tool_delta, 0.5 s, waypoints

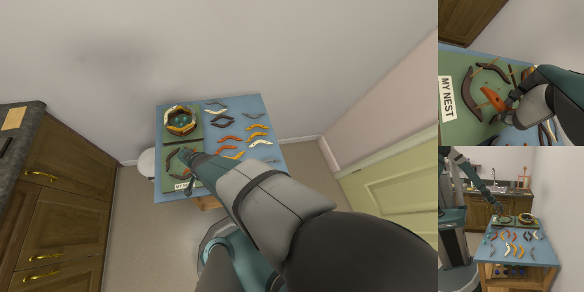R -108 626 237, 10 99 11, -73 0 68, 3, tips 15 34 124, 16 60 126, 7 44 70. Base. Head 62 63. Camera 740, 0 89 45, 100 0 0

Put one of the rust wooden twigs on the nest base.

R503501515500500499497t501503499i500496499m500500500 B500500500
